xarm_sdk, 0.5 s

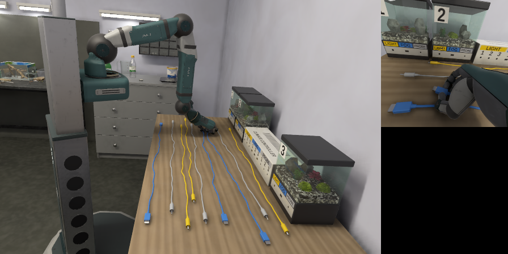R 576 -75 -4, 43 37 -82, 66 -75 0, 4, tips 19 32 106, 19 59 107, 6 43 70. Base. Camera -203 -1050 491, 52 77 -35, 84 -53 8
arm.set_servo_cartesian([576.4, -74.6, -3.6, 179.8, -34.6, 41.1])
arm.set_gripper_position(34)
arm.move_thumb(18.9, 32.0, 106.4)
arm.move_index(19.2, 58.6, 107.5)
arm.move_middle(6.2, 43.1, 70.1)
base.move(0.0, 0.0, 0.0)

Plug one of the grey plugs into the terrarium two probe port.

arm.set_servo_cartesian([575.7, -75.1, 4.1, 179.7, -34.5, 41.1])
arm.set_gripper_position(0)
arm.move_thumb(20.9, 57.0, 91.4)
arm.move_index(23.6, 36.4, 92.1)
arm.move_middle(6.3, 43.1, 65.3)
base.move(0.1, 0.0, 0.0)
